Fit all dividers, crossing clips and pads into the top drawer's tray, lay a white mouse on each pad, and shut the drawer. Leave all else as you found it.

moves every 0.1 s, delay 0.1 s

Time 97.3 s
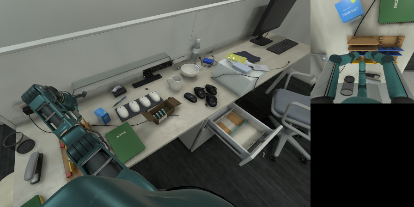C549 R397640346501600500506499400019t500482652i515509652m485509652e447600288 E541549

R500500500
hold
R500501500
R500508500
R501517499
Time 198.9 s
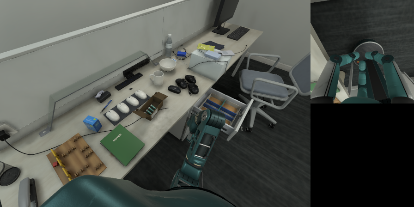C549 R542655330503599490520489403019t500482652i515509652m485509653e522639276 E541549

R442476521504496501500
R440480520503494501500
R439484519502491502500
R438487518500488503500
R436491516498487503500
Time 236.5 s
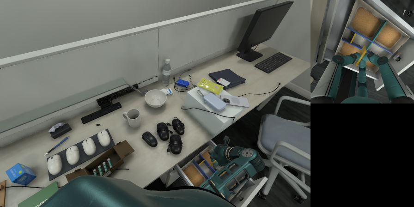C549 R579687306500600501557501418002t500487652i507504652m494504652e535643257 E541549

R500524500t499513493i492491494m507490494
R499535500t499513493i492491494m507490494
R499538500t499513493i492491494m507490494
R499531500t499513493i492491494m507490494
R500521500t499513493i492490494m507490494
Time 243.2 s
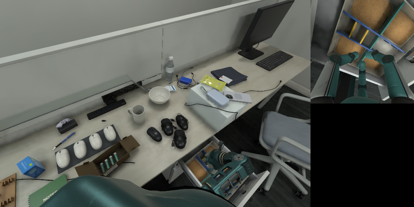C549 R579702306502600501558500419021t500482653i516509653m484509653e534644257 E541549

B440500499
B436500499
B433500500
B433500500
B435500500
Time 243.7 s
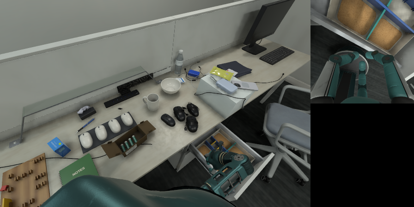C549 R579701306502600501558500419021t500482653i516509653m484509653e533644256 E541549

B439500500
B446500500
B453500500
B462500500
B471500500
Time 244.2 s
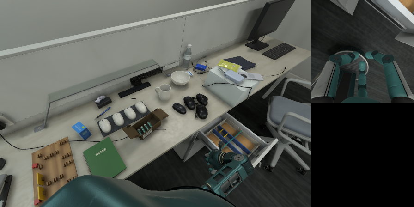C549 R579701307502600501558500419021t500482653i516509653m484509653e534644258 E541549

B482500500
hold
hold
R500500502i499500500m501500500 B500500500
R491491504500500503500
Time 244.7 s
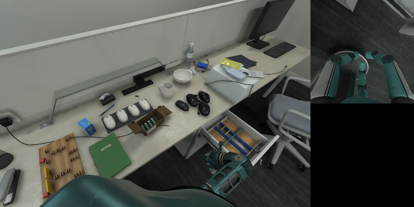C549 R579701306502600501558500419021t500482653i516509653m484509653e532644256 E541549

R480479507501500505500
R470467510501501508500
R462458513501501511500
R460454514502501512500
R460452512503501512500
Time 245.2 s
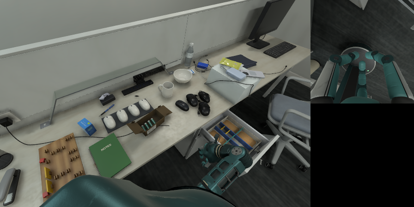C549 R562683312487599503556510418019t500482653i516509653m485509653e529644256 E541549

R459450511503500512500
R459450510504499511500
R457452510505498510500
R455454509505496509500
R452458509504494507500
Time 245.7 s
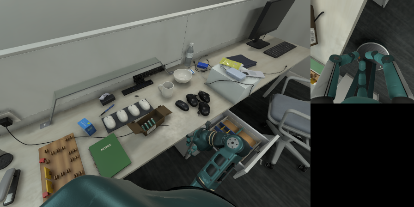C549 R541659317471595510555525420019t500482653i516509653m485509653e528644259 E541549

R448463508504492504500
R443470507505490502500
R439477507505488500500
R436485506505486499500
R435491504505485498500
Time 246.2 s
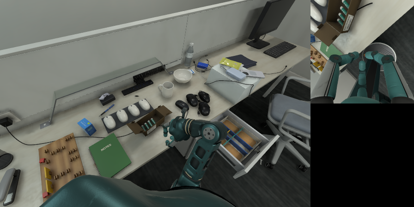C549 R511643321466593511568532434019t500482653i516509653m485509653e522644264 E541549

R435496501506485498500
R435499499506485499500
R435502497505484501500
R435503495504484502500
R435503495502483503500
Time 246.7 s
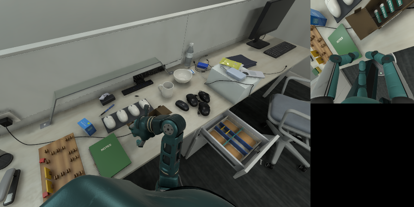C549 R472642320465593509585536462019t500482653i516509653m485509653e507645266 E541549

R435503494500483503500
R435502494497483502500
R434501494496482501500
R434500493495482498500
R434499491496482494500
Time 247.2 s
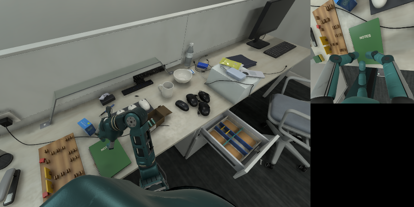C549 R441643316463593494592536487019t500482653i516509653m485509653e496642271 E541549

R434497488498482491500
R434496485500482490500
R435496481502482489500
R436497477504481489500
R438499474507481490500
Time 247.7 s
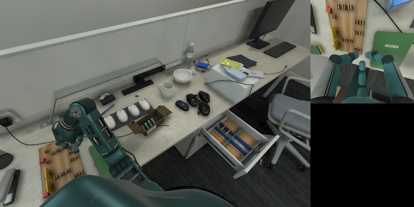C549 R406641307486598483597517519019t500482653i516509653m485509653e471629281 E541549

R439502472509482492500
R441508471509482495500
R446514473509482498500
R461519480508487500500
R476522488506492501500
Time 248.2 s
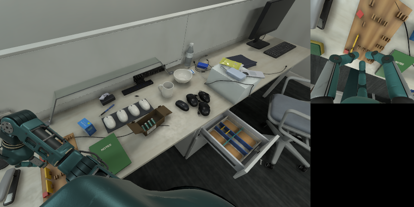C549 R375647292502600497585500552019t500482653i516509653m485509653e444611273 E541549

R489520495503496501500
R497514499
R500508500
R500503500500500501500
hold
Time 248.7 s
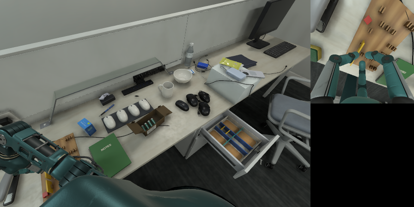C549 R372653290501600500584499555019t500482653i516509653m485509653e443611271 E541549

hold
R500508501
R499517501
R499523500
R500524499
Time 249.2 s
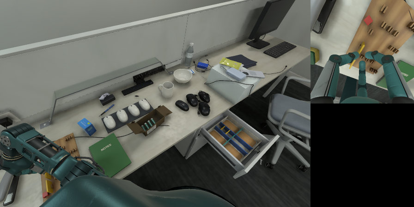C549 R372658291501600500584500555019t500482653i516509653m485509653e444612271 E541549

R500520499
R500515500
R500510500
R500508500500500501500
hold
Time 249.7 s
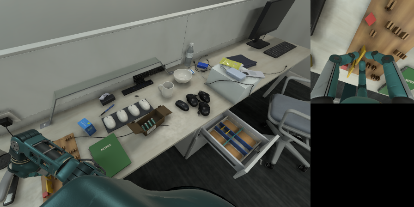C549 R372667291500600500584500555019t500482653i516509653m485509653e445614271 E541549

hold
hold
Rt500505500i496497500m505497500
hold
Rt500505500i495497500m505497500
Rt500505500i495497500m505497500
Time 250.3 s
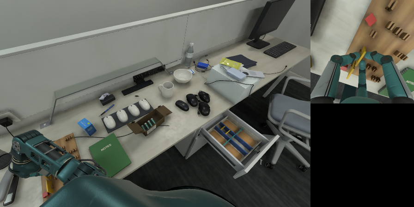C549 R372667291500600500584500555013t500485653i513508653m487507653e445614271 E541549

Rt500501500i495497500m505497500
Ri494497499m501500499
Rt500500499i493496499
Rt500507497i496497497m506497497
Rt500511495i492495494m511493494
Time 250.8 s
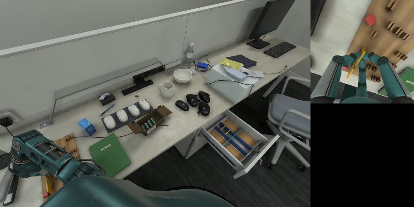C549 R372667291500600500584500555007t500485654i508505654m490506653e445614271 E541549

Rt500515493i488493491m515491491
R501498500i488492492m514492492
R500496500i489493493m512492493
R500492500i489493493
R500488500i489492493m512492493
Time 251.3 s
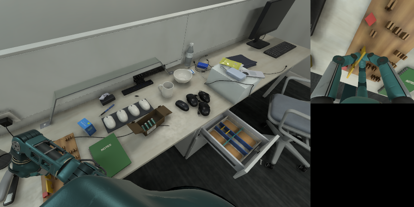C549 R372666291500600500584500555002t500487653i507504652m493504652e445614271 E541549

R500483500i489492493m512492493
R500477500i490492493m512492492
R500475500i490492493m511492492
R501477500i490492493m511491492
R500483500i490492493m511491492
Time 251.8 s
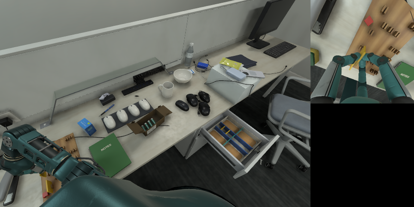C549 R372657291499600500584501555002t500487653i507504652m494504652e444613271 E541549

R500492500i490491493m511491492
Ri491491493m511491492
Ri491491493m511491492
Ri491491493m511491492
Ri491491493m511490492
R501499501i492490493m511490492
R508492509497504499500i492490493m510490492
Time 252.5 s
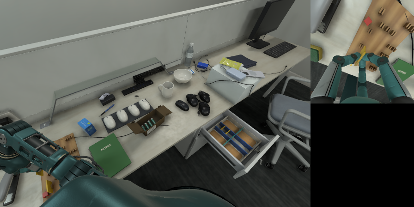C549 R372652291500600500584500555002t500487653i507504652m494504652e444611272 E541549

R518484519494508498500i492490493m510490492
R530475531490513497500i492490494m510490492
R540469538487517496500i492490494m510490492
R546468541486518495500i493490494m510490492
R549471540487518495500i493490494m510490493
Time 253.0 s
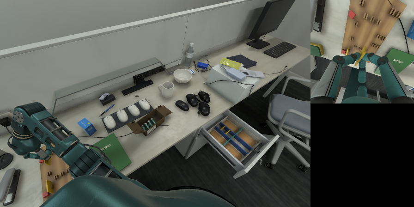C549 R384642302502599486592503539002t500487653i507504652m494504652e449610281 E541549

R552477539488518494500i493490494m510490493
R554482539488517493500i493490494m510490493
R555488539487517492500i493490494m510489492
R557493538487517492500t500514493i493490494m510489492
R559499537488517492500i493490495m510489493
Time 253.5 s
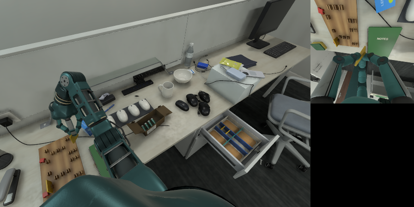C549 R412631323504592462600498506002t500487653i507504652m494504652e463606299 E541549

R559502536489517492500i494490495m509489493
R560505534490518492500i494489495m509489493
R561507532490519492500i493489494m509489493
R562508530491519492500i493489494m509489493
R563507527492519493500i494490494m509489492
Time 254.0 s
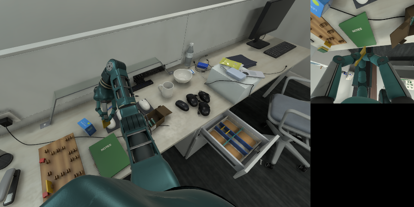C549 R444632342500581442595482474002t500487653i507504652m493504652e482602311 E541549

R565506524493520493500i494490495m509489493
R566504521494520493500i494490495m509489493
R567502518496520493500i494490495m509489493
R568500515497521493500i494490495m509489493
R569498511498521494500i494490495m509488493
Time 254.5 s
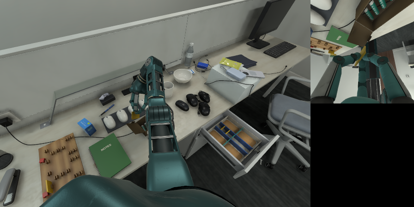C549 R479634354486574434576466445002t500487653i507504652m494504652e503598317 E541549

R569497508499521494500i494490495m509488493
R569497504500520495500i494490495m509488493
R569497500502519496500i494490495m508488493
R568499494503518496500i494490495m508488493
R568501489505517497500i494490495m508488493
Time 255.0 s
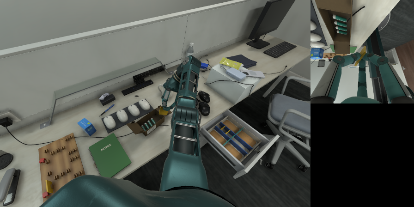C549 R516633358468575442546459421003t500487653i507504652m493504652e527598315 E541549

R566505482507515498500i494490495m508488493
R564509477508513498500i494490495m508488493
R559515471510509498500i494490495m508488493
R555521466513505498500i493490495m508488493
R548528462515501496500i493490495m508488493
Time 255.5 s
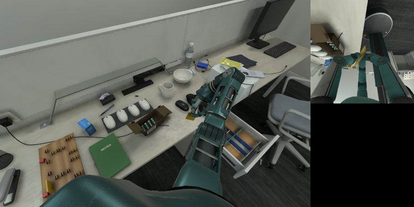C549 R551637348458583464521470407003t500487653i507504652m493504652e546608301 E541549

R542534459516498495500i493490495m508488493
R536539456518495492500i494490494m508488493
R532541455519493490500i494490494m508488493
R529541454518491487500i494490494m508488493
R527541453516490484500i494490495m508488493
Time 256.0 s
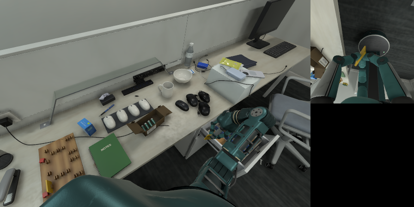C549 R575658324472596494526502403002t500487653i507504652m493504652e548632270 E541549

R525540451512489483500i494490495m508488493
R524538449507489484500i494490495m508488493
R522536449502489486500i493490495m508488493
R518534451499490489500i493490495m508488493
R512528461498492493500i493490495m508488493
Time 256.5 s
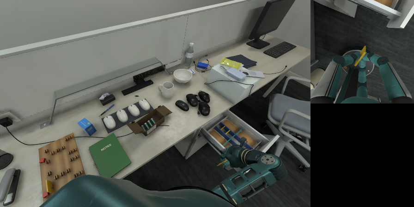C549 R589679298499600507546507411002t500487653i507504652m493504652e539642252 E541549

R506519473499493496500i493490494m508488493
R503510487499496498500i493490494m508488493
R501503496i493490494m508488493
Ri494490494m508488493
Ri494490494m508488493
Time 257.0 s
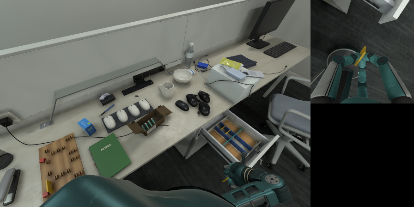C549 R592686288504600506553503415002t500487653i507504652m493504652e538643249 E541549

Ri494490495m508488493
Rt501515493i494490495m508488493 B506500500
Rt501515493i494490495m508488493 B516500500
Ri493490495m508488493 B527500500
Ri493490494m508488493 B537500500
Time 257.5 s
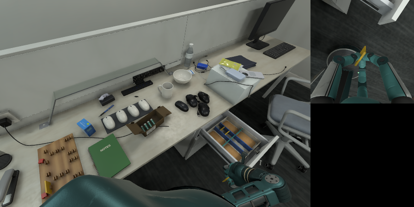C549 R592686288504600506553503415002t500487653i507504652m493504652e539643250 E541549

Ri493490494m508488493 B547500500
Rt501515492i493490494m508488493 B554500500
Rt501515492i493490494m508488493 B560500500
Rt501515492i493490494m508488493 B564500500
Rt501515492i493490494m508488493 B566500500
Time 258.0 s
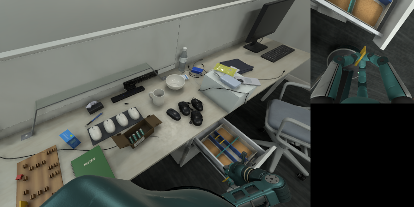C549 R592686288504600506553503415002t500487653i507504652m493504652e538643250 E541549

Rt501515492i493490494m508488493 B567500500
Rt501515492i493490494m508488493 B565500500
Rt501515492i493490494m508488493 B561500500
Rt501515492i493490494m508488493 B556500500
Rt501515492i493490494m508488493 B549500500
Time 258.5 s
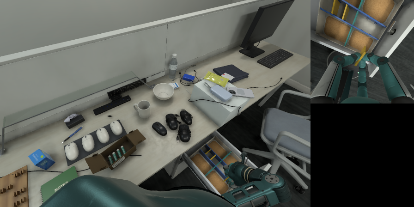C549 R592686287504600506553503415002t500487653i507504652m493504652e537643249 E541549

Rt501515492i493490494m508488493 B539500500
Rt501515492i493490494m508488493 B529500500
Rt501515492i493490494m508488493 B518500500
Rt501515492i493490494m508488493 B507500500
Rt501515492i493490494m508488493
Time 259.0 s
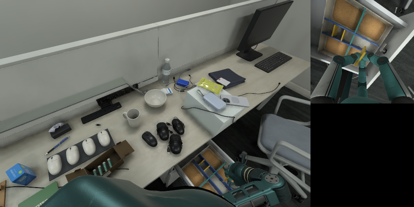C549 R592686287503600506553503415002t500487653i507504652m493504652e537643249 E541549

Rt501515492i493490494m508488493
Rt501515492i493490494m508488493
Rt501515492i493490494m508488493
Rt501515492i493490494m508488493
Rt501515492i493490494m508488493
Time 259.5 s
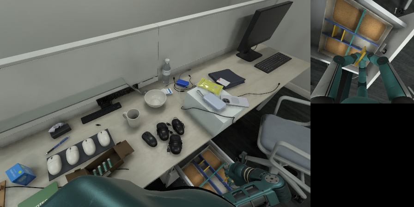C549 R592686288504600506553503415002t500487653i507504652m493504652e538643249 E541549

Rt501515492i493490494m508488493
Rt501515492i493490494m508488493
Rt501515492i493490494m508488493
R500502500t501515492i493490494m508488493
R500509501499499501500t501515492i493490494m508488493
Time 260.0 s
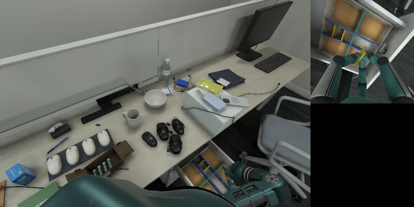C549 R592686288504600506553503415002t500487653i507504652m493504652e538643249 E541549

R500519501499498502500t501515492i493490494m508488493
R501530501498497503500t501515492i493490494m507488493
R500537501498497503500t501515492i493490494m507488493
R500534501499497502500t501515492i493490494m507488493
R499526500499498501500t501515492i493490495m508488494
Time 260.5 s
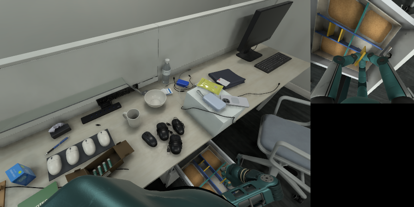C549 R592698288499600503556503417002t500487653i507504652m493504652e540642250 E541549

R500518500t501515492i493491495m508488494
R500511500t501515492i493491495m508488494
R500505500t501515492i493490494m508488493
Rt501515492i493490494m508488493
Rt501515492i493490494m508488493
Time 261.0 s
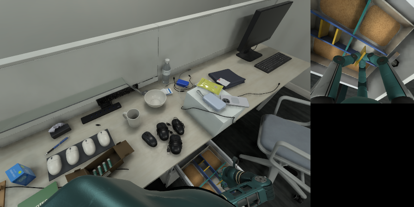C549 R592708288498600502557503418002t500487653i507504652m493504652e541641251 E541549

Rt501515492i493490494m508488493
R500500500t501515492i493490494m508488493
R501501500500498501500t501515492i493490494m508488493
R502503501500497502500t501515492i493490494m508488493
R501504500t501515492i493490494m508488493
R500505500t501515492i493490494m508488493
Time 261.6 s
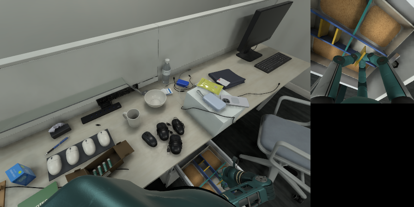C549 R592708288497600502559504419002t500487653i507504652m493504652e543640252 E541549

R500506500t501515492i493490494m508488493
R500506500t501515492i493490494m508488493
R500506500t501515492i493490495m508488493
R501506500t501515492i493490495m508488493
R500507500t501515492i493490494m508488493
